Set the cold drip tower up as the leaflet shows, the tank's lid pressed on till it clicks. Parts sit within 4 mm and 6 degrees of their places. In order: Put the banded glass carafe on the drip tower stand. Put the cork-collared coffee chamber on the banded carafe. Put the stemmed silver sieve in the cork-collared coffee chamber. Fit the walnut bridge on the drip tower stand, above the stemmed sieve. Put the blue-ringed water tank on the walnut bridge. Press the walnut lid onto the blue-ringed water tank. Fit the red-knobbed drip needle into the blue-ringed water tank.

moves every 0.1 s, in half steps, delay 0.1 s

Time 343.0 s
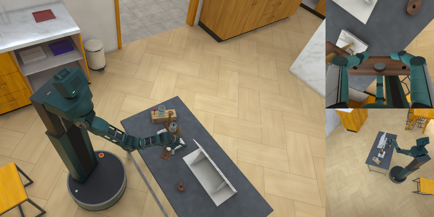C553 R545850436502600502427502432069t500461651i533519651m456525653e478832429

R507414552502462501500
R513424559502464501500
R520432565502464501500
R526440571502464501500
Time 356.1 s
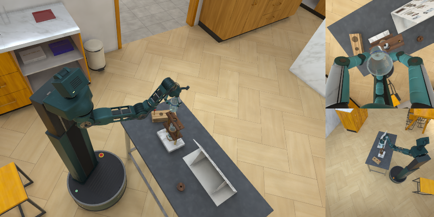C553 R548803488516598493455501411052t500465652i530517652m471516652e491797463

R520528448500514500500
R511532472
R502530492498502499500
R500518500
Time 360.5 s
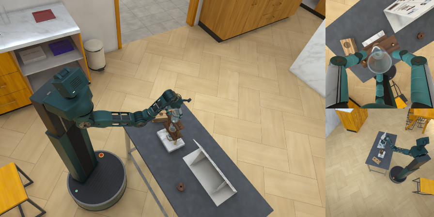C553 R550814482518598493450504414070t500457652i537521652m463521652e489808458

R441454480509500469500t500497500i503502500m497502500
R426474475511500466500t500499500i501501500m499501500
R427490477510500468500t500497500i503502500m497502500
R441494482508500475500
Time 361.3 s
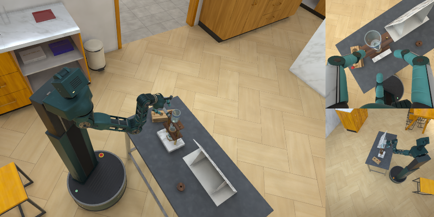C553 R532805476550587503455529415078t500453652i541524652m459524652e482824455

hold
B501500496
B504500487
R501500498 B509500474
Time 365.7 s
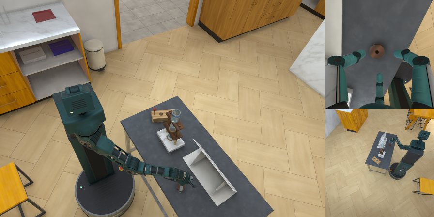C553 R567891383502600499405502469078t500453652i541524652m459524652e485838393

R506526506503500505500
hold
hold
R500498500
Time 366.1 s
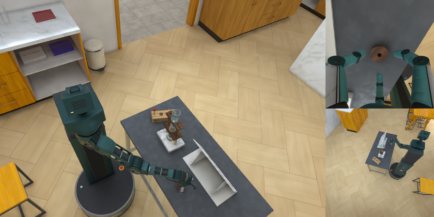C553 R568894384500600500405500469078t500453652i541524652m459524652e487836393

R500504500
R502526501
R500548500500502500500t500503500i498499500m502499500
R500550500t500505500i496498500m504498500
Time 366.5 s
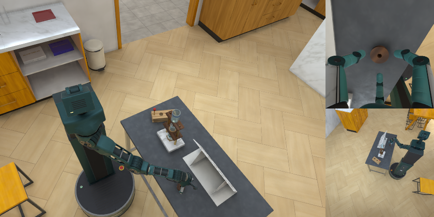C553 R568898384500600500405500470078t500453652i541524652m459524652e487836393

R500538500
R500520500t500505500i496498500m504498500
R500506500t500504500i496498500m504498500
Rt500508499i489494498m510494499
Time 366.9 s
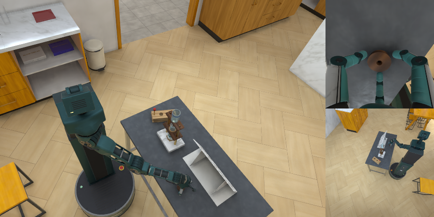C553 R568905384500600500405500470068t500458652i537521652m463521652e488835393

R500500500t500501500i498499500m501499500
Rt500504500i496498500m504498500
Rt500504501i501501501m499501501
hold
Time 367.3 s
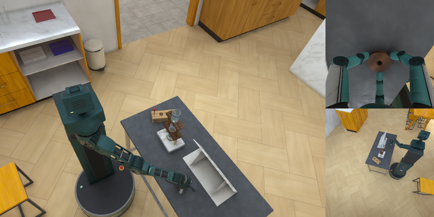C553 R568905384500600500405500470058t500463652i532518652m468519652e488835393

Rt500504499i493496499m507496499
Rt500516494i476486490m525486490
Rt500528487i463479479m538478478
Rt500531484i460477474m541476473
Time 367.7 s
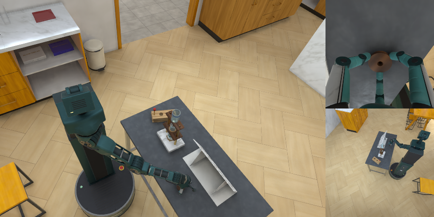C553 R568905384500600500405500470052t500467652i530517652m469518652e488835393

Rt500530485m541477474
R500496500t500529486i460478475
R500478500i460478475
R499454504500498500500i460478475
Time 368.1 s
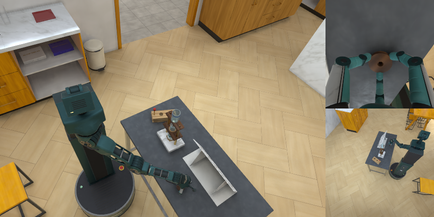C553 R568903384500600500405500470051t500468651i530517652m469518652e487836393

R499436523500494500500
R498426541499490502500
R495420555501486503500
R496416561501484503500i460478475m541477474
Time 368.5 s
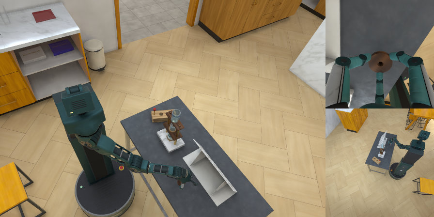C553 R567885394500600500407500462051t500468651i530517652m469518652e486837396

R497416564499482502500i460478475m541477474
R497416564500482500500i460479475m541477474
R495416563502482501500i460479475m541478474
R495416563501482503500i460479475m541478474
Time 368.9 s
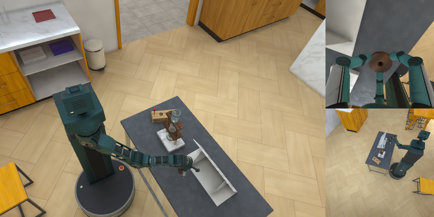C553 R566869406500600500413500452051t500468651i530517652m470518652e489835402

R496416566499482502500i459479475m541478474
R494416565499480502500i459479475m541478474
R493416563501480503500i459479475m541478474
R495416563502480501500i459479475m541478474
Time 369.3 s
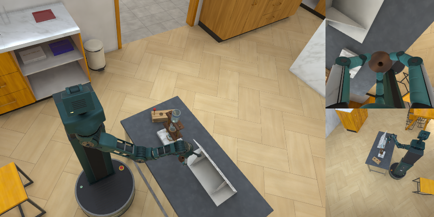C553 R565851420499600500421499439051t500468651i530517652m470518652e495828408

R493416565500480500500i459480475m541478474
R491416564499480502500i459480475m541478474
R491418564501480503500i459480475m541478474
R490418566502480501500i459480475m541478474
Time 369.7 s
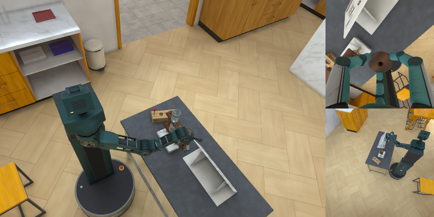C553 R563833434499600500431499428051t500468651i530517652m470518652e501817416

R490418566500480500500i459480475m541478474
R488420565500480500500i459480475m541478474
R487422569501480503500i459480475m541478474
R486426573501480503500i459480475m541478474
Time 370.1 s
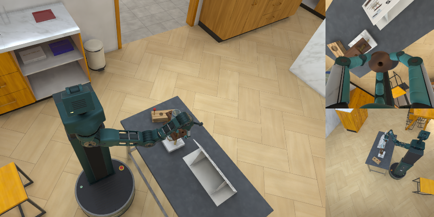C553 R561815449498600500443499418051t500468651i530517652m470518652e505803424

R481436580500480500500i459481475m541479474
R477448587500480500500i458481475m541479474
R475468593500480500500i458481475m541479474
R475484595500480500500i458481475m541479474
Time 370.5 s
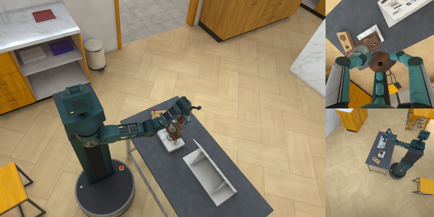C553 R556804468498600499456498410051t500468651i530517652m470518651e505792436

R476500583500484500500i458481475m541479474
R482510566500488500500t500528487i458481475m541479474
R489522534502492501500i458481475m541479474
R497528510i458481475m542479474
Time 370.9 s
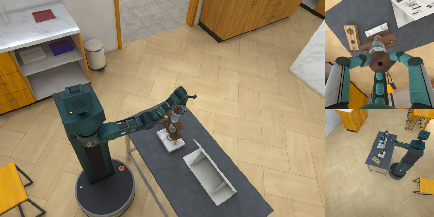C553 R552807482497600499465498406051t500468651i530517652m470517651e502790444

R500520500i458481475m542479474
Ri458481475m542479474
Ri458481475m542479474
Ri458481475m542479474
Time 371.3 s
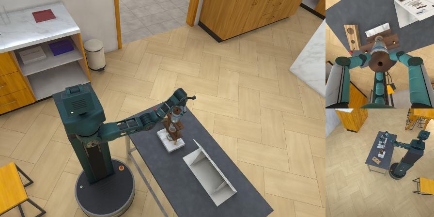C553 R552809482498600499465498406051t500468651i530517652m470517651e502793444

Ri458481475m542479473
R501504498499500497500i458481475m542479473
R500510500i458482475m542479473
R497512501499500497500i458482475m542479473
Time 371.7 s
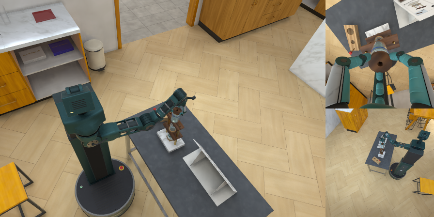C553 R552810482499600499465498406051t500468651i530517652m470517651e501794444

R497510501499500497500i458482475m542479473
R497510501i458482475m542479473
R500510500i458482475m542479473
R500512500i458482475m542479473
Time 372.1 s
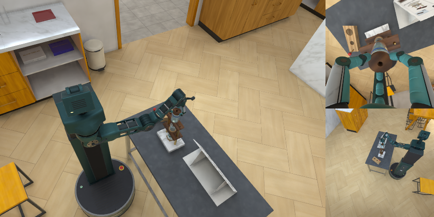C553 R552812482500600498465498406051t500468651i530517652m470517651e500796444

R500512500i458482475m542479473
R500512500t500527488i458482475m542479473
R499516497i458482475m542479474
R501520498i457482475m541480475
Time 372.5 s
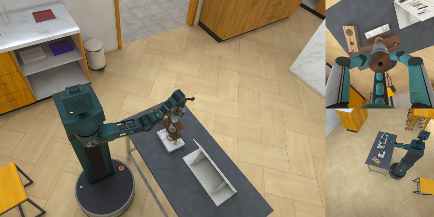C553 R552813482501600499465499406051t500468651i530517651m470517651e500798444

R502522501i458482475m541480475
Ri458482475m541480475
Ri458482475m541480475
Ri458482476m541480476
Ri458482475m541480475
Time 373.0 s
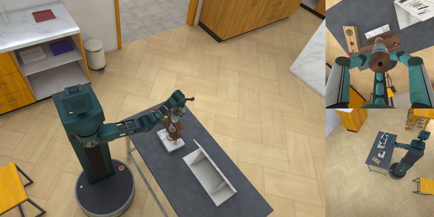C553 R552813482501600499465499406051t500468651i530517651m470517651e500798444

R501514498i458482475m541480475
R500502500i457482475m541480475
R500498500t500514495i476490491m523489491
R500498500t500501500i499500500m501500500
Rt500499500i501500500m499500500
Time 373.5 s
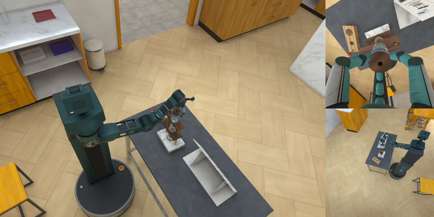C553 R552813482500600498465498406052t500468651i530517652m469518651e500797444

Rt500499500i501501500m499500500
Rt500499500i501500500m499500500
Rt500498500i501501500m499501500
Rt500492500i505503500m495503500
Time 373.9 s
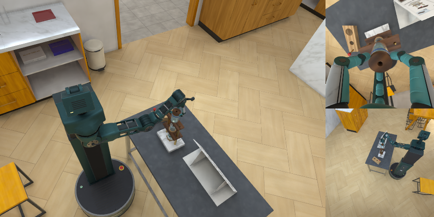C553 R552813482500600498465498406058t500465651i533519652m467519652e500797444

Rt500492500i505503500m494504500
Rt500494501m496502501
hold
R500486500
